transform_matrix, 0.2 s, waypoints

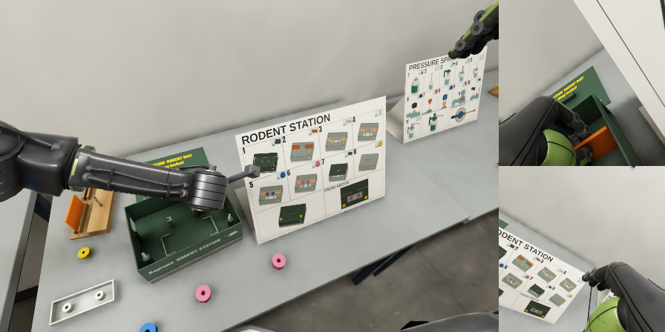R 318 -375 477, 0 0 -100, 100 0 0, 96, tips 15 -12 123, 21 106 124, 4 106 125, -13 107 122, -28 104 102. L 467 23 88, 5 1 -100, -96 -28 -5, 0, tips 15 -38 123, 23 -53 125, 6 -53 125, -10 -43 56, -22 -42 51. Base. Camera 97 -18 626, 64 -13 -76, -20 -98 0
right matrix: -0.001 1.000 0.000 0.318 1.000 0.001 0.002 -0.375 0.002 0.000 -1.000 0.477; gripper: 0.096; thumb: 0.015 -0.012 0.123; index: 0.021 0.106 0.124; middle: 0.004 0.106 0.125; ring: -0.013 0.107 0.122; little: -0.028 0.104 0.102
left matrix: 0.278 -0.959 0.052 0.467 -0.961 -0.277 0.011 0.023 0.004 -0.053 -0.999 0.088; gripper: 0.000; thumb: 0.015 -0.038 0.123; index: 0.023 -0.053 0.125; middle: 0.006 -0.053 0.125; ring: -0.010 -0.043 0.056; little: -0.022 -0.042 0.051
base: 0.000 0.000 0.000

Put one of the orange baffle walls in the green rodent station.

right matrix: -0.001 1.000 -0.002 0.318 1.000 0.001 0.003 -0.375 0.003 -0.002 -1.000 0.477
left matrix: 0.279 -0.959 0.049 0.467 -0.960 -0.278 0.013 0.024 0.001 -0.051 -0.999 0.085; thumb: 0.015 -0.039 0.123; index: 0.023 -0.054 0.125; middle: 0.006 -0.053 0.126; little: -0.021 -0.041 0.052
